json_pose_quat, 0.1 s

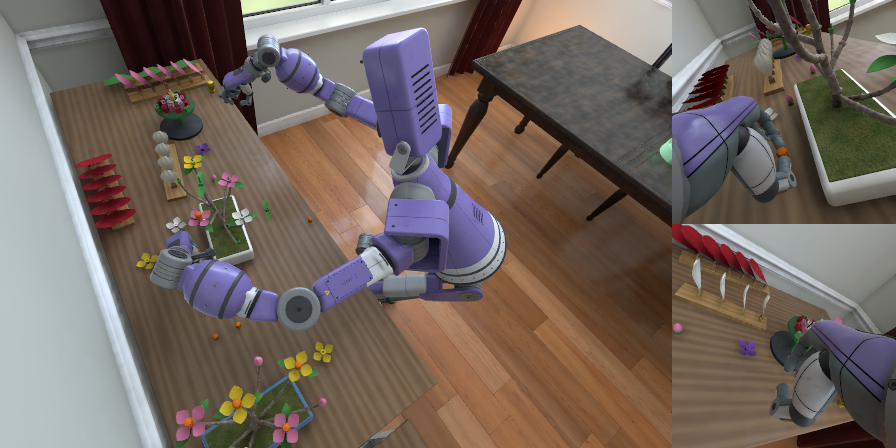R 712 -234 157, 5 1 -100, 97 26 5, 9, tips 17 30 106, 17 65 108, 6 43 74, -10 40 66. L 649 275 44, -12 -24 -96, -72 69 -8, 3, tips 17 -34 106, 18 -60 107, 6 -43 65, -10 -42 57. Base. Camera 262 672 923, 3 -56 -83, -97 -20 11
{"right": {"position": [0.712, -0.234, 0.157], "rotation": [0.016, 0.609, 0.792, 0.022], "gripper": 0.009, "thumb": [0.017, 0.030, 0.106], "index": [0.017, 0.065, 0.108], "middle": [0.006, 0.043, 0.074], "ring": [-0.010, 0.040, 0.066]}, "left": {"position": [0.649, 0.275, 0.044], "rotation": [0.104, 0.381, -0.914, 0.089], "gripper": 0.003, "thumb": [0.017, -0.034, 0.106], "index": [0.018, -0.060, 0.107], "middle": [0.006, -0.043, 0.065], "ring": [-0.010, -0.042, 0.057]}, "base": [0.000, 0.000, 0.000]}

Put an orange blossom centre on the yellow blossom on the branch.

{"right": {"index": [0.017, 0.064, 0.108], "ring": [-0.010, 0.040, 0.065]}, "left": {"position": [0.661, 0.274, 0.099], "rotation": [0.102, 0.401, -0.906, 0.091], "gripper": 0.000, "thumb": [0.018, -0.038, 0.104], "index": [0.019, -0.055, 0.105], "middle": [0.006, -0.044, 0.063], "ring": [-0.010, -0.042, 0.056]}}
